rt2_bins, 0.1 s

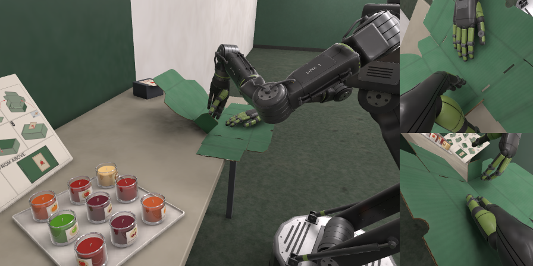R 427 69 737, 18 27 -95, 64 70 32, 30, tips 55 104 74, 27 143 96, 4 154 102, -17 145 98, -40 123 85. L 499 246 870, 12 52 -84, -26 84 48, 96, tips 15 12 123, 21 -106 124, 4 -107 125, -12 -107 121, -28 -105 102. Base. Camera 3 1137 1257, 48 -77 -42, -84 -54 2

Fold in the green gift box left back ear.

0 128 128 128 128 128 128 216 128 128 128 128 128 128 128 128 128 128 128 128 128 128 128 129 129 123 128 128 128 0 128 128 128 128 128 128 128 128 128 128 128 128 128 128 128 128 128 128
